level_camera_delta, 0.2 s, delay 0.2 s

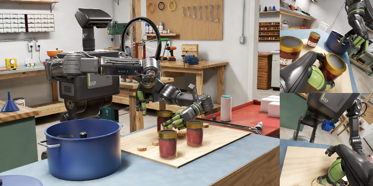R 0 348 1537, 0 100 0, -21 0 98, 77, tips 15 1 125, 24 93 126, 6 93 125, -9 40 66, -21 39 59. L 108 422 1590, -89 43 11, 12 0 99, 65, tips 15 -8 124, 24 -88 126, 6 -89 125, -10 -42 56, -22 -42 51. Base. Camera 1383, 0 17 98, 100 3 0

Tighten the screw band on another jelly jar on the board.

R535507540500468500500t500501500i500500500m500500500r500500499l500500500 L432519487500532500485t504459490i499522498m500522495r500499500l500500500 B500500500
